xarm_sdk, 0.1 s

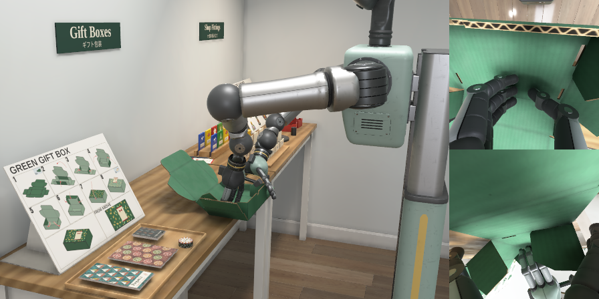R 472 -107 798, 13 71 -70, -97 25 8, 126, tips 0 -102 125, 23 102 129, 0 102 128, -23 105 126. L 495 30 801, 23 -16 -96, 5 99 -15, 16, tips 0 15 142, 23 -18 144, 0 -19 146, -23 -19 146. Base. Camera -15 1545 1408, 32 -91 -25, -94 -33 2
right.set_servo_cartesian([472.3, -107.4, 798.5, 173.8, 45.5, -108.7])
right.set_gripper_position(850)
right.move_thumb(0.0, -102.3, 124.9)
right.move_index(23.0, 101.6, 129.1)
right.move_middle(0.0, 102.5, 128.4)
right.move_ring(-23.0, 104.9, 126.3)
left.set_servo_cartesian([495.4, 30.2, 801.2, -171.1, 13.6, 179.0])
left.set_gripper_position(110)
left.move_thumb(0.0, 15.4, 142.0)
left.move_index(23.0, -18.5, 144.0)
left.move_middle(0.0, -18.5, 145.9)
left.move_ring(-23.0, -19.2, 146.1)
base.move(0.0, 0.0, 0.0)

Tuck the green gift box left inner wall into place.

right.set_servo_cartesian([482.6, -101.5, 794.7, 174.7, 44.8, -104.1])
right.move_thumb(0.0, -102.6, 124.6)
right.move_index(23.0, 101.9, 128.0)
right.move_middle(0.0, 102.8, 128.5)
right.move_ring(-23.0, 101.5, 129.6)
left.set_servo_cartesian([493.8, 32.3, 790.7, -171.7, 13.7, 178.8])
left.set_gripper_position(133)
left.move_thumb(0.0, 18.4, 144.0)
left.move_index(23.0, -18.5, 146.0)
left.move_middle(0.0, -17.8, 146.2)
left.move_ring(-23.0, -17.9, 146.1)
base.move(0.1, -0.1, 0.0)
